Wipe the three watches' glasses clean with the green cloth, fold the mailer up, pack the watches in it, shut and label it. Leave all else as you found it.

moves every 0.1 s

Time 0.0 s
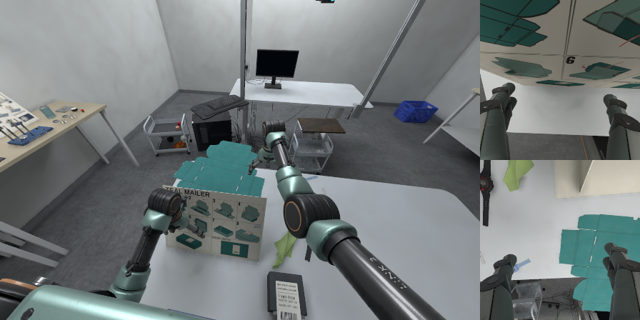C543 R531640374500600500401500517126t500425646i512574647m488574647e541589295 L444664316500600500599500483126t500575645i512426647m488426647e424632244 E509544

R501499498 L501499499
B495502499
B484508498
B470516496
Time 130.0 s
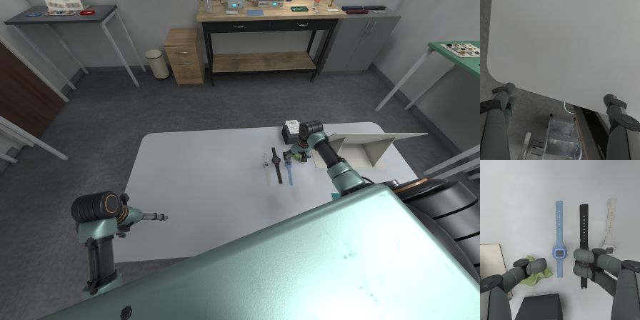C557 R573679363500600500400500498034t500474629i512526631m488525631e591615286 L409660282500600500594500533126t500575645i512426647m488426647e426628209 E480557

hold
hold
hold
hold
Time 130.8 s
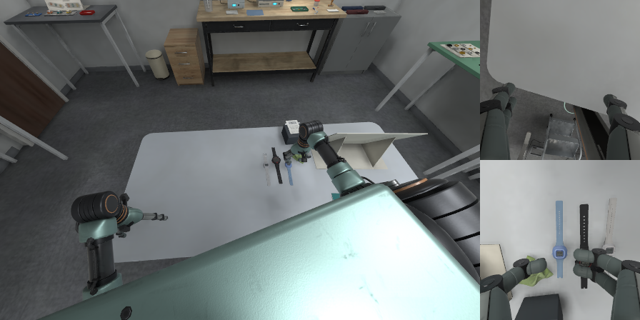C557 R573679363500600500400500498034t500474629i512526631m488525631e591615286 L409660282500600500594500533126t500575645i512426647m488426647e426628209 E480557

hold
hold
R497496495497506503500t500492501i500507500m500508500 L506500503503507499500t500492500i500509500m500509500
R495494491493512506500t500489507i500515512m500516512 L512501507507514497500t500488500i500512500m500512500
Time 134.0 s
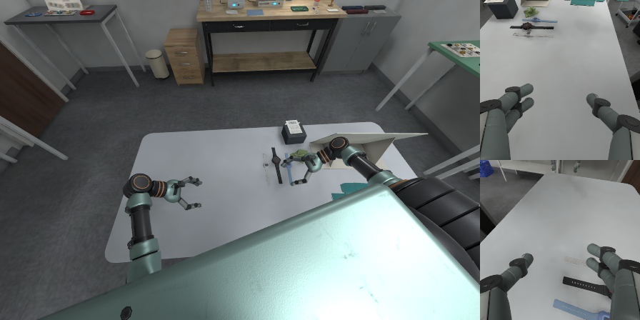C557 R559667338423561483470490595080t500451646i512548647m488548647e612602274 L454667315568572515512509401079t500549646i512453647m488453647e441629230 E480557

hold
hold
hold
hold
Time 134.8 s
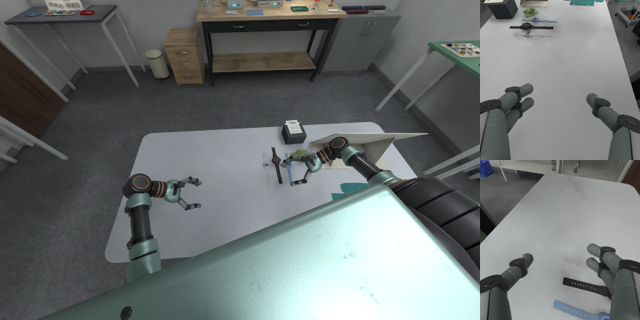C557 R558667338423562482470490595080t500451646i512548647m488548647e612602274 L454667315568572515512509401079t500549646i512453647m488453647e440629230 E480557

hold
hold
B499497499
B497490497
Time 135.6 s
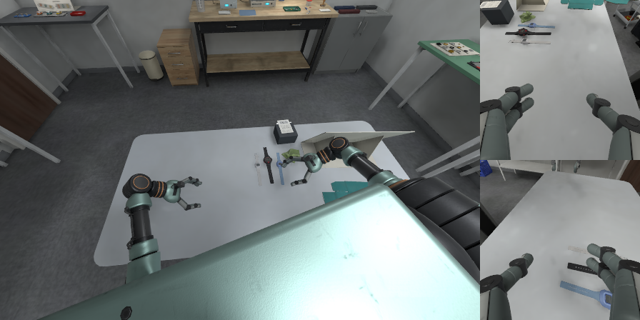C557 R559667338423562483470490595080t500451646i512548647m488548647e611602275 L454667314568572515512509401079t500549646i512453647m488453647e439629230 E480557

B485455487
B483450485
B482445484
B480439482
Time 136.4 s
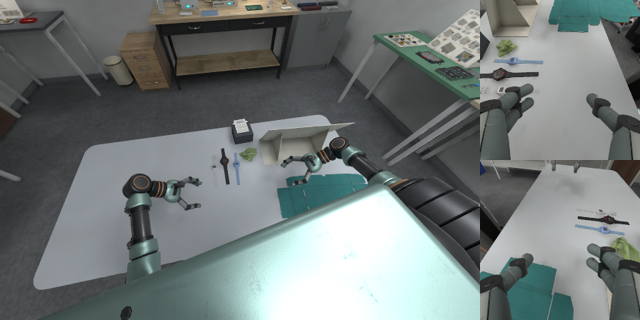C557 R558667338423562482470490595080t500451646i512548647m488548647e613602274 L454667314568572515512509401079t500549646i512453647m488453647e440629230 E480557

B475427478
B476428478
B476427478
B476430479
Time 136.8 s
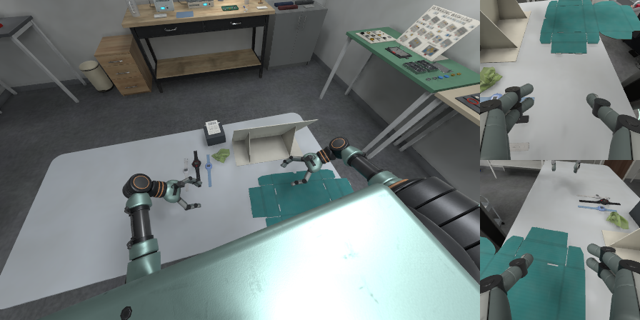C557 R558667338423561482470490595080t500451646i512548647m488548647e608602275 L454667314568572515512509401079t500549646i512453647m488453647e436629230 E480557

R499499499 B476431480
B477433480
B480437482
B481441482
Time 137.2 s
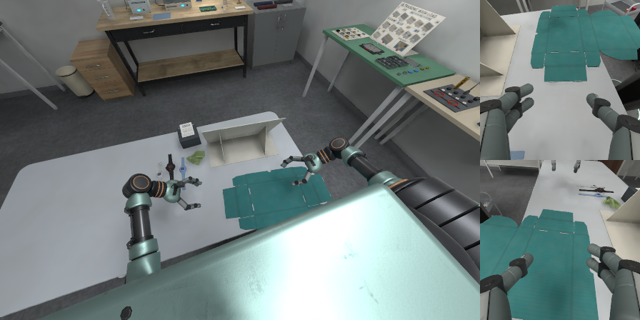C557 R558667338423561483470490595080t500451646i512548647m488548647e608602275 L454667315568572515512509401079t500549646i512453647m488453647e436629230 E480557

B482445484
B484452486
B486458488
B488464489
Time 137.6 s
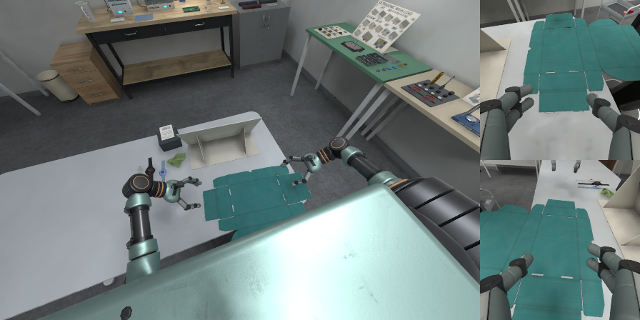C557 R558667338423561483470490595080t500451646i512548647m488548647e609602275 L453667314568572515512509401079t500549646i512453647m488453647e437629230 E480557

B490470491
B493477493
B495484495
B498492498
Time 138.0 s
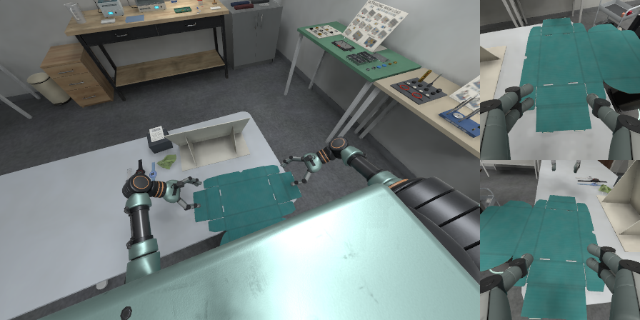C557 R558667338423561482470490595080t500451646i512548647m488548647e611602274 L453667314568572515512509401079t500549646i512453647m488453647e438629230 E480557

hold
hold
hold
hold
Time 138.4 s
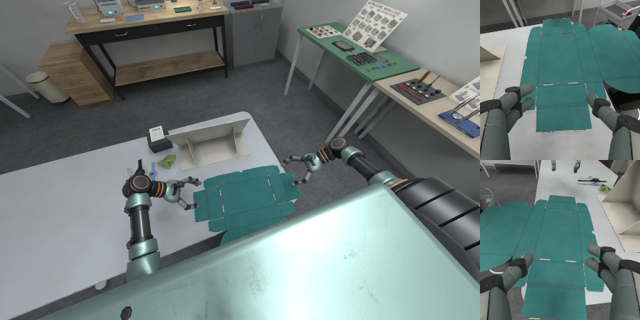C557 R558667338423562483470490595080t500451646i512548647m488548647e613602274 L454667315568572515512509401079t500549646i512453647m488453647e441629230 E480557

hold
E503500
E521500
E548500
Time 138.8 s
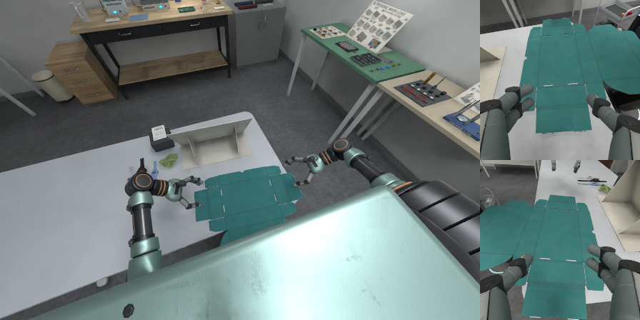C557 R562667336423562485474490596080t500451646i512548647m488548647e614602270 L457667316568572513509509401079t500549646i512453647m488453647e440629233 E482557

E572500
E577500
R499499499 L499499499 E559500
hold
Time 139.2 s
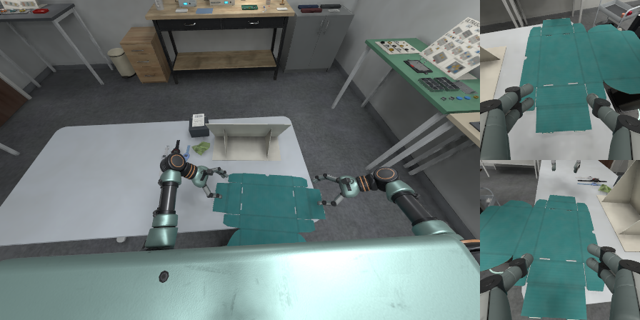C557 R588667314422562508502490599080t500451646i512548647m488548647e619602237 L481667325569572493481509402079t500549646i512453647m488453647e442629249 E498557

hold
hold
hold
hold
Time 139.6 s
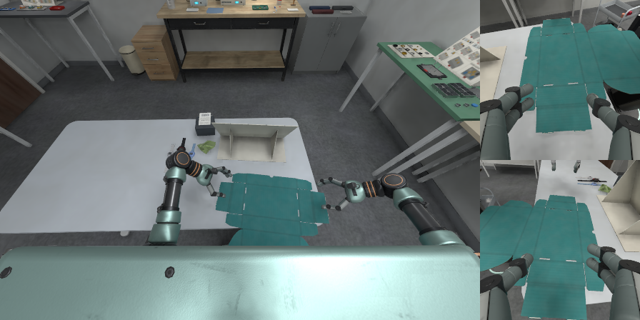C557 R590667312422562510504490599080t500451646i512548647m488548647e619602234 L484667325569572491478509403079t500549646i512453647m488453647e443629251 E500557

hold
hold
R499502499e500504500 L499503499e500503501
R499509499e500511500 L499510499e500510501
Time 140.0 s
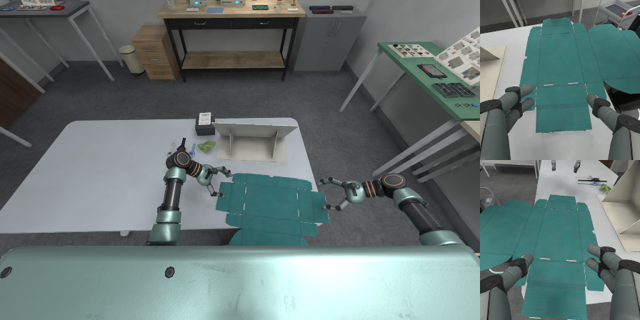C557 R590667312422562510504490599080t500451646i512548647m488548647e619601234 L484667325569572491478509403079t500549646i512453647m488453647e443629251 E500557

R499517499e499519501 L499518499e500518500
R499524499e497525501 L499524499e500522500
R499527499e496527502 L499527499e500523500
R499525499e497525501 L499525499e500522500
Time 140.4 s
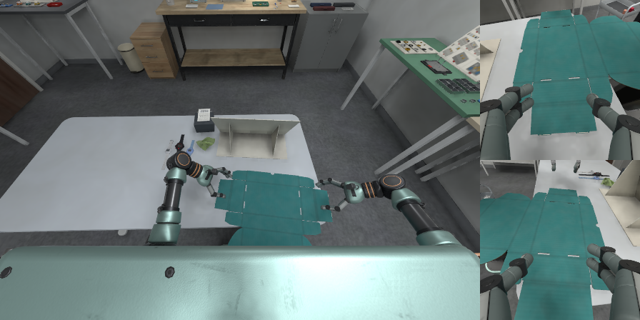C557 R590669312422561510505490599080t500451646i512548647m488548647e618602234 L484669325569572491478509403079t500549646i512453647m488453647e442628251 E500557

R499520499e499522501 L499521499e500521501
R499519499e500521500 L499519499e500521501
R499518499e501521500 L499519499e501522501
R499515499e504518499 L500515499e501523501
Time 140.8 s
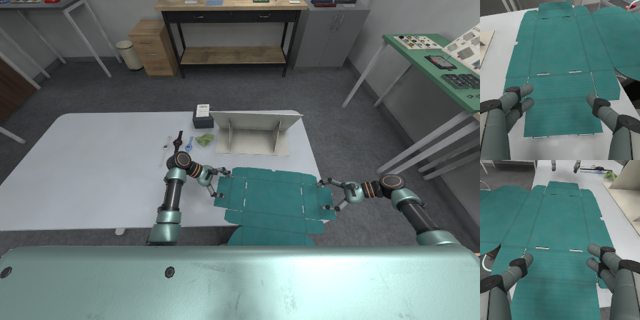C557 R590668312422561510504490599080t500451646i512548647m488548647e618602234 L484669325569572491478509403079t500549646i512453647m488453647e442628251 E500557

Re504510499 L500507499e501514501
R499501499
R500499499
hold
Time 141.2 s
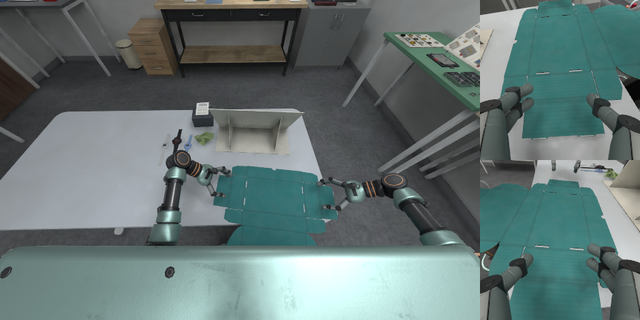C557 R590667312422562510504490599080t500451646i512548647m488548647e620602233 L484667325569572491478509403079t500549646i512453647m488453647e443629251 E500557

hold
R494513500 L494514501
R490526500 L491527502
R490528500 L491529501
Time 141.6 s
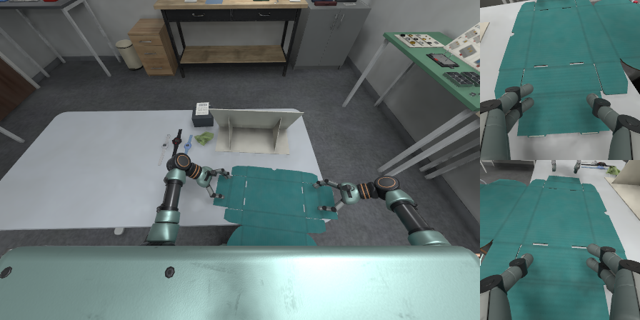C557 R588674312422561510504490599080t500451646i512548647m488548647e616606235 L482674326569572491478509403079t500549646i512453647m488453647e441629251 E500557

R495521500 L495521500
R499517499 L498516499
R498515499 L498515498
R488509500 L488510496
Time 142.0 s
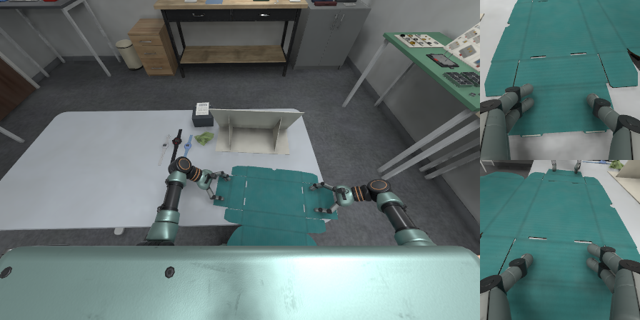C556 R587680312421561509504490599080t500451645i512548647m488548647e611611238 L481680326570571491478509403079t500548645i512453647m488453647e440629253 E500557

R476506502500499499500 L476507494501498501500
R468505503501498499500 L468507494501498501500
R467505503 L467507493501498501500t500502500
R467505503502498499500 L467506493501498501500t500503500
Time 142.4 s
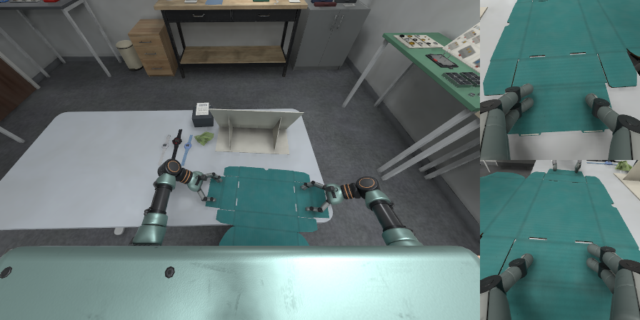C556 R576680314421561507501491600080t500451645i512548647m488548646e606614239 L470680325570571493481509402078t500547645i512453647m488452647e431629251 E500557

R467505503 L468506493501498501500
R467505503501498500500 L468506493501498501500t500504500
R467505503 L467505493501498501500
R467505503502499500500 L467505493501498501500t500504501
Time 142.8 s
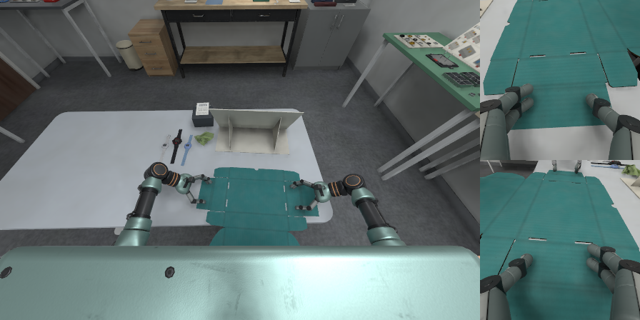C556 R564680316421561504498491600080t500450645i512548647m488548646e600619239 L458680323570571495485509402078t500548645i512453647m488452647e420627248 E500557

R467505502502498499500t500501501m500501501 L467505493
R467505502 L467506493501498501500t500504501
R467505502501499500500 L467506494t500504500
R467505502 L468506495501499501500t500504500
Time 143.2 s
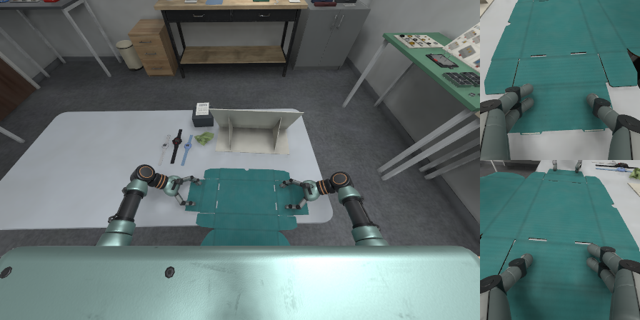C556 R552680317421561501495491599081t500450645i512548647m488548647e592623240 L446680321570571497487508401080t500549646i512453647m488452647e410624246 E500557

R466505501502500500500 L467506495
R467505500 L467506496
R467505500 L467507497m500499500
R467505500t500502501m500500499 L467507498502500501500
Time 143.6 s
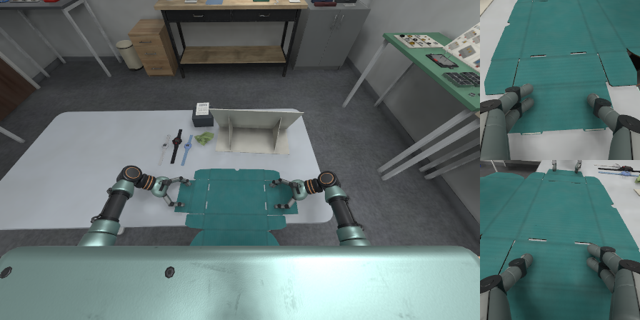C556 R540680317421561501494491599081t500450645i512548647m488549647e583626240 L433680321570571497488508401080t500550646i512453647m488453646e401620245 E500557

R467505500 L467506498
R467505500 L467506497
R467505500502500499500 L468506498
R467505500 L468506498t500501500
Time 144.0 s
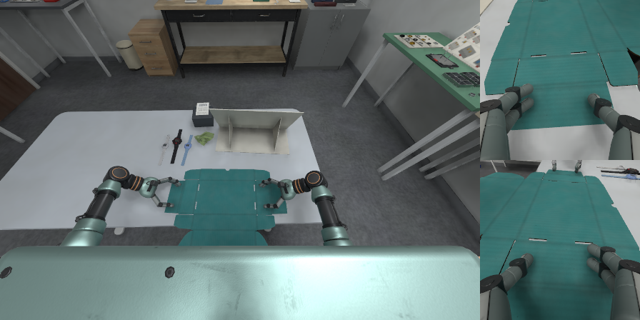C556 R528680318421562500493491599080t500451646i512548647m488548646e573629240 L421680320570571498489508401081t500551646i512453647m488452646e395616247 E500557

R467505500 L467506498
R467505500502501500500 L467506498501500501500
R467505500 L467506498t500501500
R468505500 L468506497
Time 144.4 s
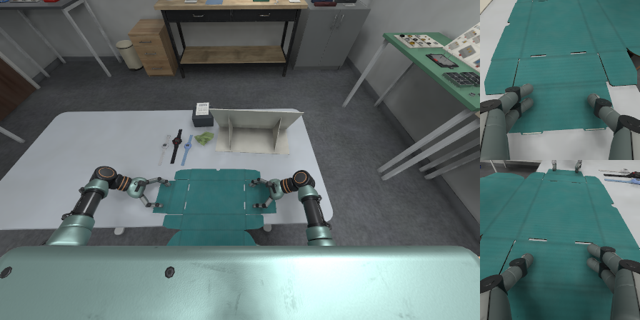C556 R515680318421561500493491599080t500451646i512548647m488548646e562630240 L409680320570571498489508401081t500550645i512453647m488451646e390612250 E500557

R470505500t500501500 L470506497t500501500m500500501
R479505500m500499501 L479506498t500500501
hold
hold
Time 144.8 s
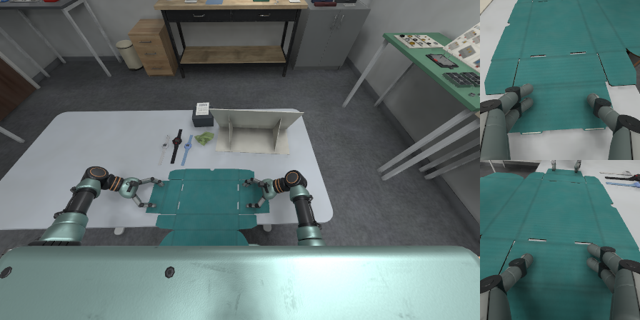C556 R509680318421561500493491599080t500451645i512548647m488548647e555630240 L402680320570571498489508401081t500550646i512453647m488451647e388610252 E500557

Lm500501500
R499505499
Rm500499500 Lt500500499
R500505499 L500507498 B500501500
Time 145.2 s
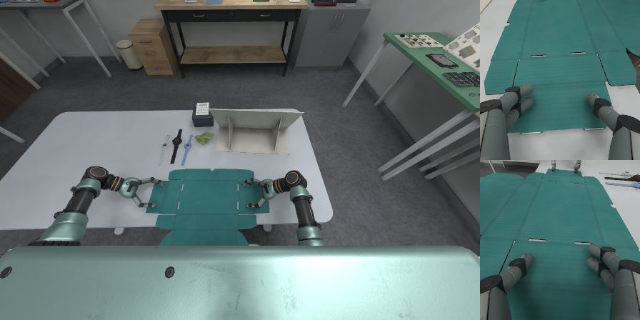C556 R509680318421561500493491599080t500451645i512548647m488548647e555630240 L402680320570571498489508401081t500550646i512453647m488451647e388610252 E500557

R501505499 L501507498m500502500 B500502500
R502505499 L502507498 B500504500
R503505499 L503507499t500500501 B500504500
R504505499 L503507499m500503500 B500505500
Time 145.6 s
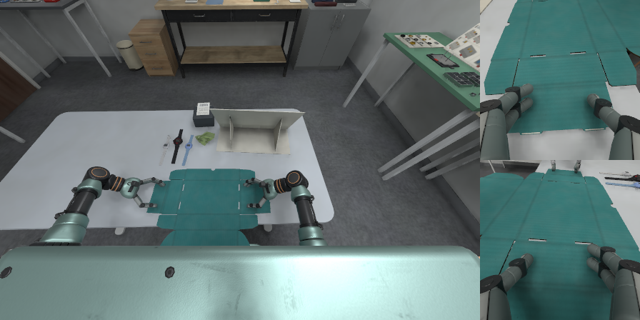C556 R510680318421561500493491599080t500451645i512548647m488548647e556630240 L404680320570571499489508401081t500550645i512453647m488451646e389610251 E500557

R505505499 L504507499 B500505500
R506505499 L505507498 B500507500
R507505499m500498499 L506507498 B500508500
R508505499 L507507498m500503501 B500508500
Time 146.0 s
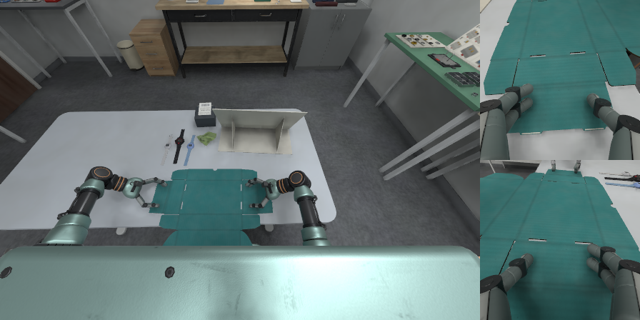C556 R513680318421561500493491599080t500451645i512548647m488548646e558630240 L407680320570571498489508401081t500549645i512453647m488451646e389611251 E500557

R508505499 L507507499502500501500m500504501 B500509500
R509505499 L508507499 B500510500
R510505500 L510507498 B500511500
R510505500m500500501 L510507498m500504500 B500511500
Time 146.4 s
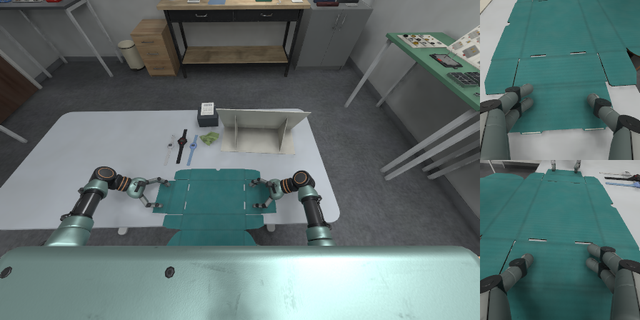C556 R517680318421561500493491599079t500451645i512548647m488547646e562630240 L411680320570571499490508401081t500549645i512453647m488451647e390612249 E500557

R511505499 L511507498t500499501 B500512500
R512505499m500501501 L511507498 B500512500
R512505499 L512507499m500504500 B500513500
R513505500m500501500 L513507499 B500513500
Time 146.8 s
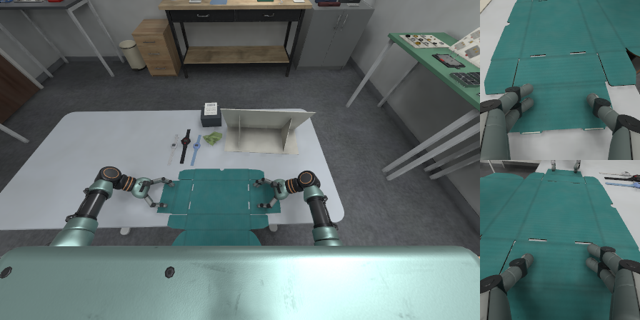C556 R523680318421561501493491599079t500451645i512548647m488547647e567630240 L416680320570571498489508401080t500549646i512453647m488452647e392614248 E500557

R514505500 L514507499t500499500 B500514500
R515505500m500502500 L515507498t500499500 B500515500
R515505500 L515507498 B500516500
R516505500 L516507498 B500516500
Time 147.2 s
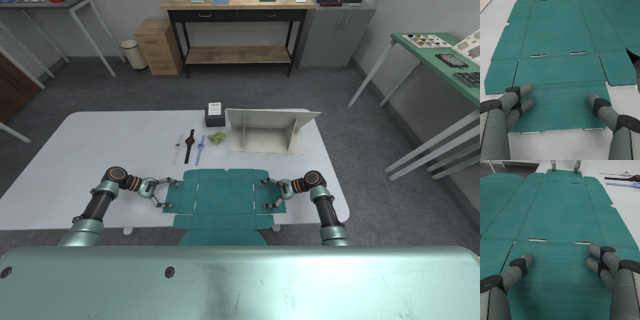C556 R529680318421561500493491599079t500451645i512548647m488547647e573629240 L422680320570571499489508401080t500549646i512453647m488452647e395615246 E500557

R516505500 L516507499 B500516500
R517505500t500500501m500502500 L517507499 B500517500
R517505500 L517507499 B500518500
R517505500 L517507498t500499500 B500518500
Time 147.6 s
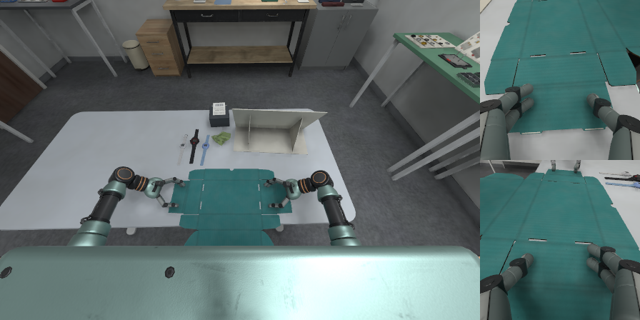C556 R535680318421561500493491599080t500451646i512548647m488548647e578628240 L428680320570571499489508401080t500549646i512453647m488452647e397618245 E500557

R517505499m500502500 L517507498 B500518500
R517505499502500499500 L517507499 B500518500
R517506499 L517507499 B500518500
R518506500m500499500 L518507499 B500518500
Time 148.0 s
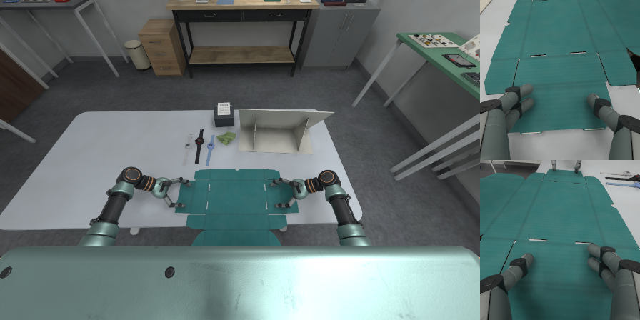C556 R543680318421561500493491599080t500452646i512548647m488550647e584626241 L437680320570571499490509401080t500549645i512453647m488452646e402620244 E500557

R517505500t500499500 L517507498 B500518500
R518505499 L518507498 B500519500
R518506499 L518507499 B500519500
R518505499m500498500 L518507499t500499501 B500519500
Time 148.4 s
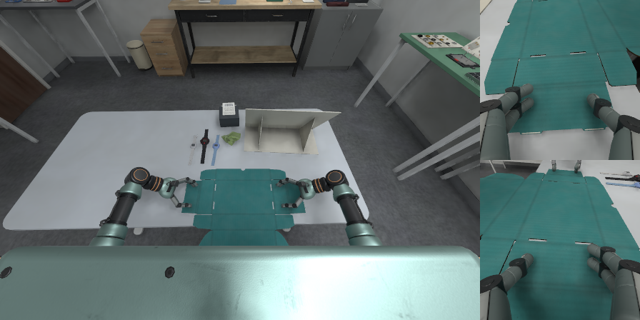C556 R551680318421561500493491599080t500451646i512548647m488549647e590624242 L444680320570571499490509401080t500549645i512453647m488452646e407623243 E500557

R518505499 L517507499 B500518500
R518505499 L517507498m500502501 B500518500
R518505499 L518507498 B500518500
R518505499 L517507498 B500518500
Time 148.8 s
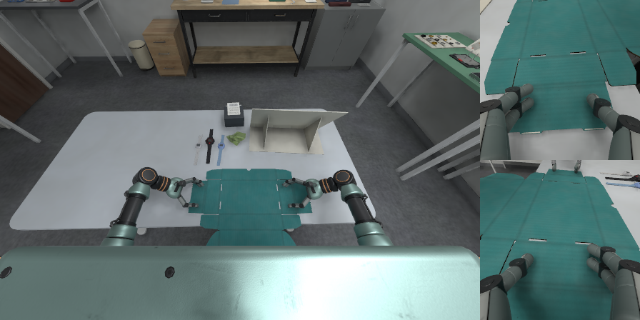C556 R557680318421561500493491599080t500451646i512548647m488548647e594622242 L451680319570571499489508401080t500549646i512453647m488452647e412625242 E500557

R517505500t500499500 L517507499m500502500 B500518500
R517505500m500498500 L517507499 B500518500
R517505499 L516507499 B500517500
R516505499 L516507499 B500516500
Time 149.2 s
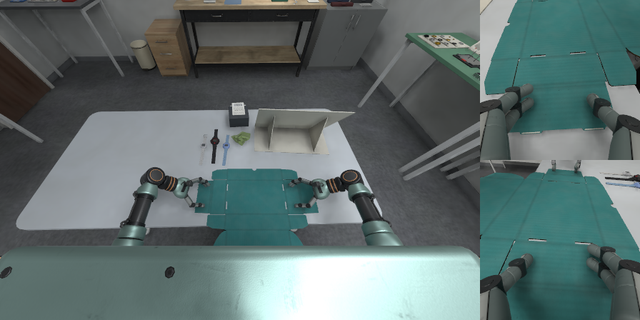C556 R566680318421561500493491599080t500451645i512548647m488548646e599620243 L459680319570571499489508401080t500549646i512453647m488452647e419627242 E500557

R516505499 L515507499 B500516500
R516505499 L515507499 B500516500
R515505499m500499500 L515507499 B500516500
R515505499 L514507498 B500515500
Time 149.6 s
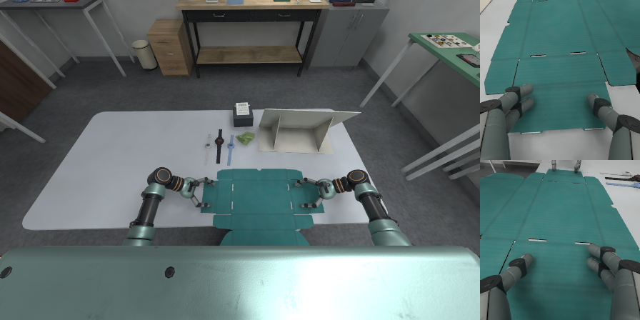C556 R572680318421561500493491599080t500451645i512548647m488548646e602618245 L466680319570571498489508401080t500549646i512453647m488452647e424628242 E500557

R514505499 L513507498 B500514500
R513505499 L513507499 B500514500
R513505499 L512507499t500499500 B500513500
R512505499 L511507499 B500512500
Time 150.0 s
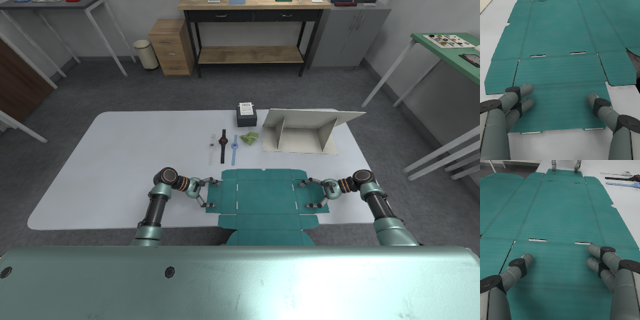C556 R578680317421561500493491599080t500451645i512548647m488548646e604616246 L471680319570571498489508401080t500549646i512453647m488452647e430629241 E500557

R511505499 L510507498m500501500 B500512500
R511505499t500500501 L510507498 B500512500
R510505499 L509507499 B500511500
R509505499m500499501 L508507499 B500509500
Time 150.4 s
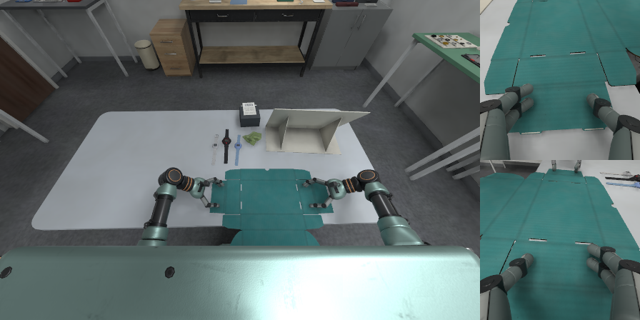C556 R582680317421561500493491599079t500451646i512548647m488548646e605615248 L475680319570571499489508401080t500549645i512453647m488452646e433630241 E500557

R508505500 L507507499 B500509500
R507506500 L506507499 B500508500
R506506499t500499500 L506507499 B500508500
R505506499 L504507499 B500506500
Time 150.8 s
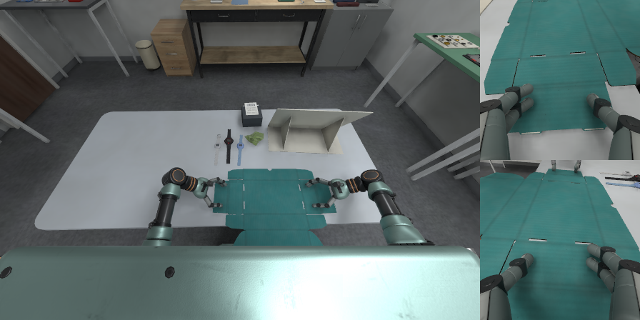C556 R586680317421561500493491599079t500451646i512548647m488548647e607614249 L479680319570571499489508401080t500549645i512453647m488452646e437630241 E500557

R504506499 L504507499 B500505500
R503506500m500500499 L503507499 B500504500
R503506500 L502507499 B500504500
R502506499 L501507499 B500503500
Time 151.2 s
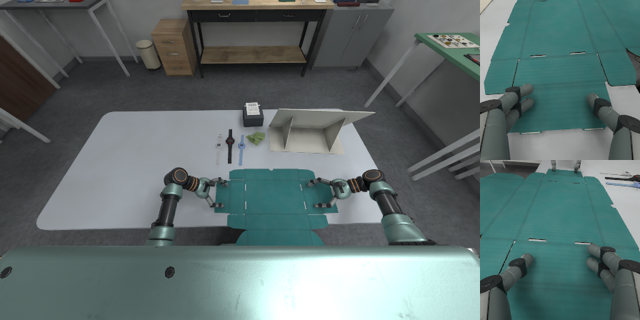C556 R587680318421561500493491599080t500451645i512548647m488547646e607613250 L481680319570571498489508401080t500549645i512453647m488452646e439630241 E500557

R501505499m500501500 L500507499 B500502500
Lt500500501
L499507499
hold
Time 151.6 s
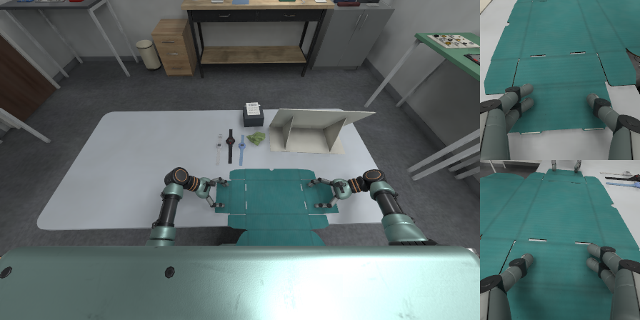C556 R588680317421561500493491599080t500451645i512548647m488548646e607613250 L481680319570571498489508401080t500549646i512453647m488452646e439630241 E500557

hold
R499503501500500500500m500501501 L500503500500500500500
R497505500 L498506500
R487506500 L488507500
